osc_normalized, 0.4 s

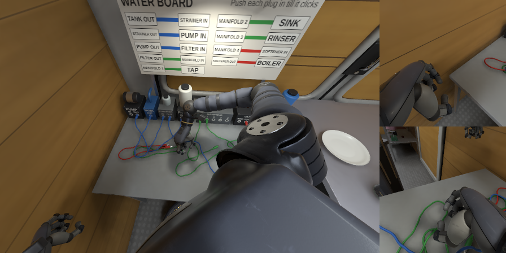R 311 -234 100, -50 3 -87, 5 100 1, 14, tips 17 27 106, 17 67 108, 7 44 74, -10 40 66, -22 39 60. L 369 242 152, 18 -46 -87, -93 -37 0, 14, tips 17 -27 106, 17 -67 108, 7 -43 75, -10 -40 66, -22 -39 59. Base. Head -43 54. Camera 103 -50 703, 43 -40 -81, -68 -73 0

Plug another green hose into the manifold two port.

[-0.116, -0.277, -0.070, 0.006, -0.002, 0.739, 0.72, 0.000, 0.000, 0.000, 0.000, 0.000, 0.000, 0.000, 0.000, 0.000, 0.000, 0.000, 0.000, 0.000, 0.000, 0.000, 0.000, 0.000, 0.000, 0.000, 0.000, 0.000, 0.71, 0.000, 0.000, 0.000, 0.000, 0.000, 0.000, 0.000, 0.000, 0.000, 0.000, 0.000, 0.000, 0.000, 0.000, 0.000, 0.000, 0.000, 0.000, 0.000, 0.000]
